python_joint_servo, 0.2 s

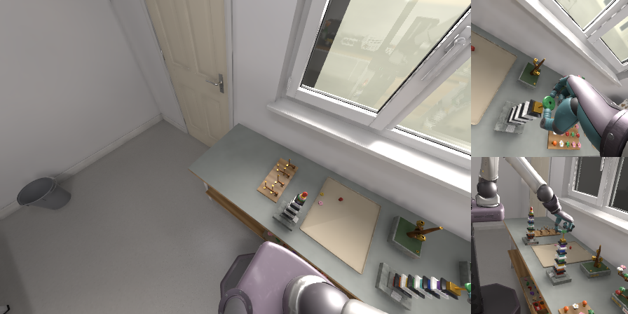R joints 83 39 31 101 28 18 -73, 408 -398 303, 3 -3 -100, 97 -24 3, 15, tips 17 26 107, 18 67 108, 6 45 63, -10 42 56, -22 41 51. Torso joints 776. Base. Camera 0 196 933, 48 37 -80, 61 -79 0
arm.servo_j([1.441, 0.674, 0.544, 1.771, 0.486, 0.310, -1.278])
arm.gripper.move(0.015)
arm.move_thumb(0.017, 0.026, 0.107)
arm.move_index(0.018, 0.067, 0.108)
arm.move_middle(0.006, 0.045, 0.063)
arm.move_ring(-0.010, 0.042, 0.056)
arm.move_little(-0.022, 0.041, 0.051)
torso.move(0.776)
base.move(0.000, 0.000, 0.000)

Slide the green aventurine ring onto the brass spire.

arm.servo_j([1.447, 0.700, 0.553, 1.773, 0.485, 0.287, -1.293])
arm.gripper.move(0.000)
arm.move_thumb(0.017, 0.029, 0.105)
arm.move_index(0.018, 0.061, 0.106)
arm.move_little(-0.021, 0.040, 0.052)
